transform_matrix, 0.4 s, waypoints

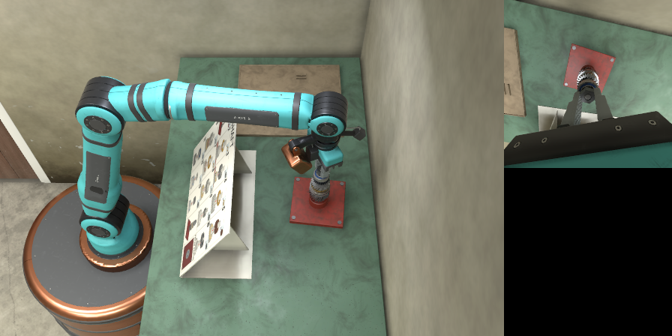R 759 -77 181, 0 0 -100, 41 -91 0, 23. Base. Camera 653 -892 1399, -5 55 -83, 100 4 -4
matrix: 0.913 0.408 -0.001 0.759 0.408 -0.913 -0.001 -0.077 -0.001 0.001 -1.000 0.181; gripper: 0.023
base: 0.000 0.000 0.000

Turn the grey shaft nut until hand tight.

matrix: 0.915 0.403 0.000 0.759 0.403 -0.915 -0.001 -0.076 -0.001 0.001 -1.000 0.180; gripper: 0.035
